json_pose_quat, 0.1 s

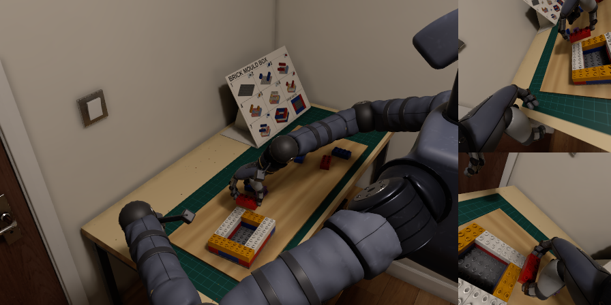R 530 37 87, 0 0 -100, 98 20 0, 58, tips 15 10 124, 24 82 125, 6 83 125, -10 42 56, -22 41 51. L 560 342 106, 0 0 -100, -76 65 0, 42, tips 15 -18 124, 23 -75 125, 7 -75 125, -10 -40 66, -21 -39 60. Camera -77 727 852, 58 -60 -55, -73 -68 -4
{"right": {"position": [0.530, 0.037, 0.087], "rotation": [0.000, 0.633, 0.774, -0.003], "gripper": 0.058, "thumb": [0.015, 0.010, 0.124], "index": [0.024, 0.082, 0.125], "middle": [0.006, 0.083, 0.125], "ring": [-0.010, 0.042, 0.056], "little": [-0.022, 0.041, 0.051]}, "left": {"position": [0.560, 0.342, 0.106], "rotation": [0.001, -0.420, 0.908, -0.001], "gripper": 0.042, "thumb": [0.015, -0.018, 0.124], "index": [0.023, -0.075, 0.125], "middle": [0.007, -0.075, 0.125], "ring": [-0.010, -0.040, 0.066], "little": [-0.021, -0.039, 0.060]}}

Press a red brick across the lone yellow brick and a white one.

{"right": {"position": [0.524, 0.059, 0.087], "rotation": [0.000, 0.631, 0.775, -0.002], "gripper": 0.043, "thumb": [0.017, 0.043, 0.118], "index": [0.022, 0.065, 0.123], "middle": [0.006, 0.067, 0.122], "ring": [-0.010, 0.042, 0.057], "little": [-0.021, 0.040, 0.052]}, "left": {"middle": [0.007, -0.076, 0.124], "ring": [-0.010, -0.040, 0.065]}}
